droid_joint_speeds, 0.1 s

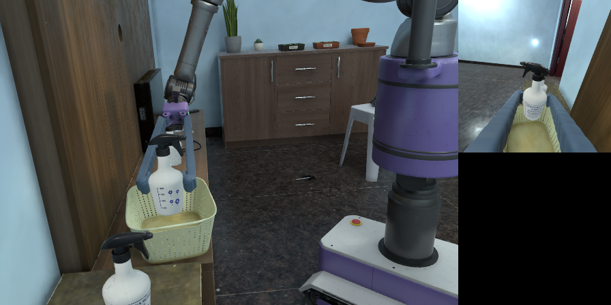R joints -36 73 85 76 69 -157, 408 727 190, -59 69 -41, 76 65 0, 85. Torso joints 85. Camera -296 1274 565, 63 -71 -33, -76 -65 -5

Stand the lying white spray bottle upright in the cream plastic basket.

[0.00, 0.26, -0.20, -0.03, -0.12, -0.03, 0.57, 0.000]
